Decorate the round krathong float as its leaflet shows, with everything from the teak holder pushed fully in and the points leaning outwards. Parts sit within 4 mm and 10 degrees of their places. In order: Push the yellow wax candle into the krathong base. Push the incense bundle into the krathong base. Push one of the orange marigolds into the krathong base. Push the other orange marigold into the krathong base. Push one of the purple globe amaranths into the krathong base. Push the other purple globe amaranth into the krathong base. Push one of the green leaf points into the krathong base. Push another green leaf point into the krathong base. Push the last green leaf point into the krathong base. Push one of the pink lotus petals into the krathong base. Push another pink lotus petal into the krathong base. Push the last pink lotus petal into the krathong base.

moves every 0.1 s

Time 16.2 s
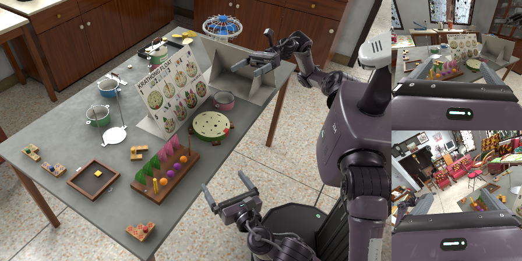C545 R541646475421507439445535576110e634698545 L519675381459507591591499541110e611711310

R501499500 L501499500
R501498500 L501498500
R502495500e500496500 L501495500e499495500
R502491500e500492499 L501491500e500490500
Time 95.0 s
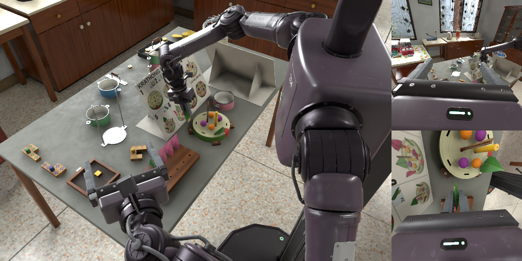C545 R492721501526596488588471461010e535613502 L462606346458507591591499542110e555642276

R517515525501481500500
R515518523500481500500
R512520519500482501500
R508520511500487501500
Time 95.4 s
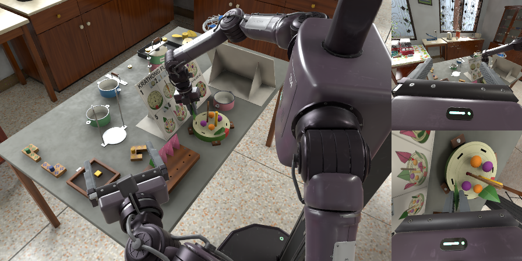C545 R498729511528596496595471488010e535616501 L462606346458507591591499542110e555642276

R504517504500492500500
R502510500501496500500
hold
hold
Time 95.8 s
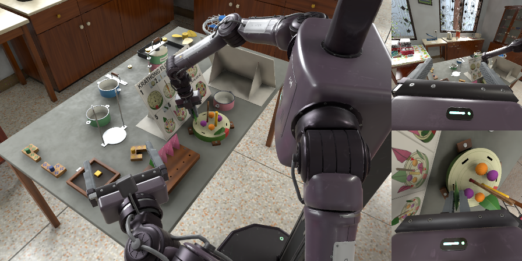C545 R499734512529596499596471495010e534619499 L462606346458507591591499542110e555642276

hold
R501500500
R501502501
R501504500
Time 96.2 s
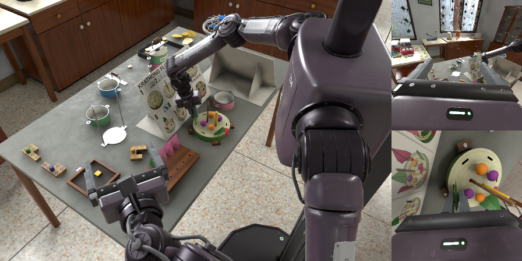C545 R499734512529596499596471495010e534619498 L462606346458507591591499542110e555642276

R501505499
R501508499
R502510500
R502510500
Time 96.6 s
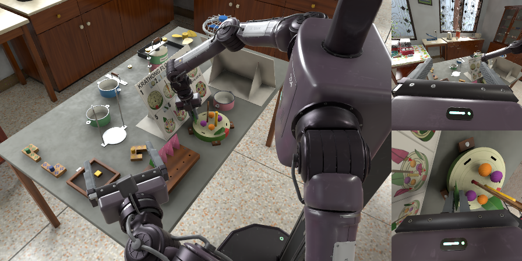C545 R499738512529596499596471495010e532622496 L462606346458507591591499542110e555642276

R501509500
R501505500
R501501499
hold
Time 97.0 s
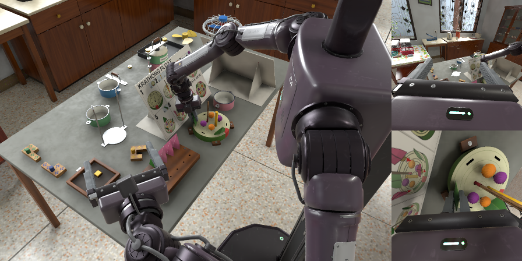C545 R499741512529596499596471495010e531624493 L462606346458507591591499542110e555642276

hold
R502500500499500500515
hold
hold
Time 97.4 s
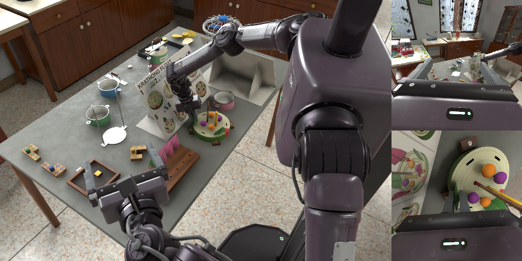C545 R499741512529596498596471495012e531624493 L462606346458507591591499542110e555642276

hold
hold
hold
R500494500
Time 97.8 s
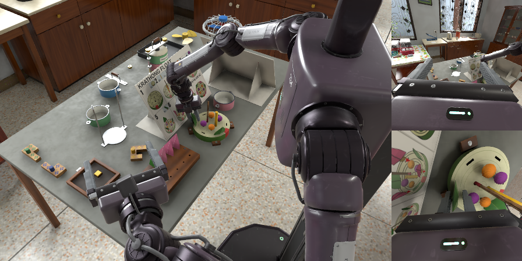C545 R499741512529596498596471495025e531624493 L462606346458507591591499542110e555642276

R497485500
R494475499500499501500
R492467498499497503500
R490467492499494506500
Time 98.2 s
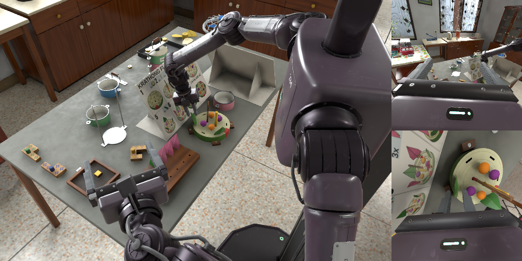C545 R495729512525597499597475498025e534617499 L462606346458507591591499542110e555642276

R488472481498490509500
R487478472497487511500
R487484466498487511500
R487488462499487511500
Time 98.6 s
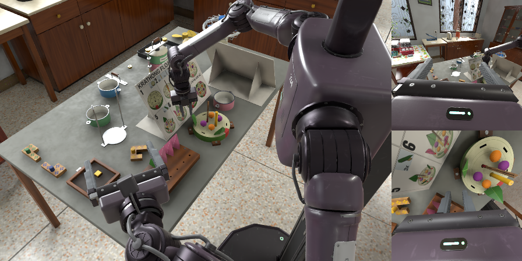C545 R489721498510600500598491518025e542609508 L462606346458507591591499542110e555642276

R487491461499486512500e505493505
R488494461500486512500
R488496461501487511500
R487497462501487512500
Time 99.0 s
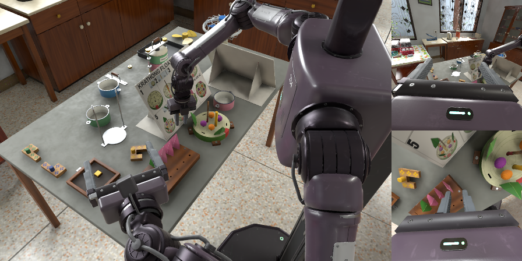C545 R483718481492600501592507538025e544607509 L462606346458507591591499542110e555642276

R487499461501486512500
R487501462502486511500
R486503462503487511500
R485506462503487512500e485507488
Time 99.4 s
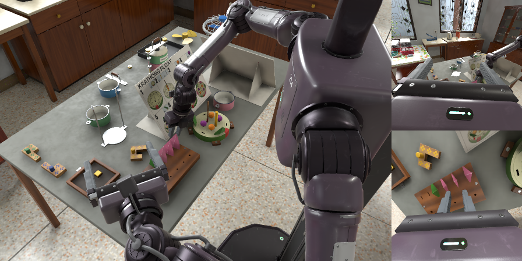C545 R476719464474597501580521557025e541609507 L462606346458507591591499542110e555642276

R483508464504487512500e483508486
R482512467505487512500e482512483
R481518471505487512500e482516480
R480523479506488511500e483517479
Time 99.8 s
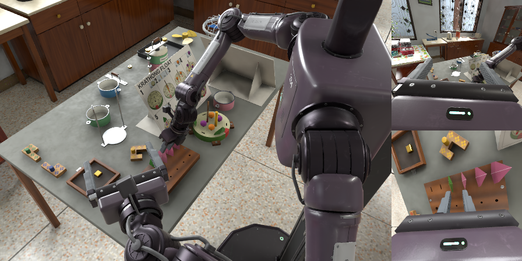C545 R467726450458591501562528573025e533614500 L462606346458507591591499542110e555642276

R479528487506489511500e485519478
R480530494504492509500e488519478
R483527500502496504500
R487522502
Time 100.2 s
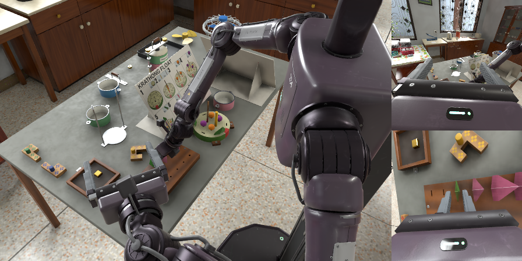C545 R458738447449586502552529580025e527622490 L462606346458507591591499542110e555642276

R491518502
R495511501
R498503501
hold
R501499502
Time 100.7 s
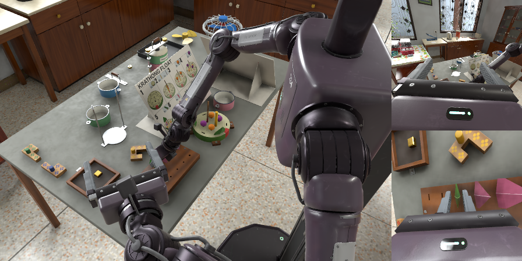C545 R456743447449586502552529580025e526626486 L462606346458507591591499542110e555642276

hold
hold
hold
R501500501
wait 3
R501499501500500500475
hold
hold
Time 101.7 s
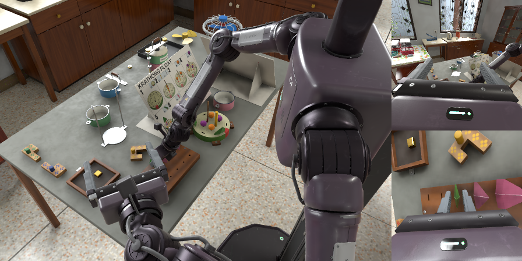C545 R456743448449586502552529580025e526626486 L462606346458507591591499542110e555642276

hold
hold
hold
hold
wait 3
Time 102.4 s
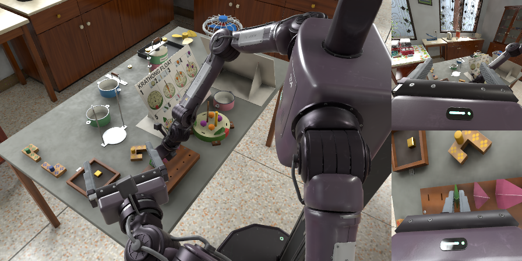C545 R456743448449586502552529580010e526626486 L462606346458507591591499542110e555642276

R501487501
R503473501
R509462505
R516457511
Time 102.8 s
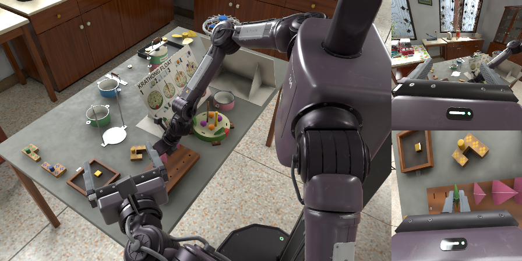C545 R458733449449586502552529580010e528620493 L462606346458507591591499542110e555642277

R525458517e519471531
R533464523
R536469527
R538473530
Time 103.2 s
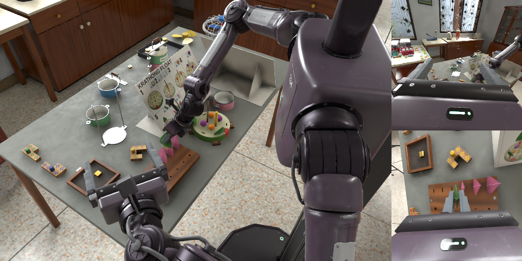C545 R471716458449586502552529580010e541608507 L462606346458507591591499542110e555642276

R538476531
R538479533e556489524
R538481536
R539484538501500500500
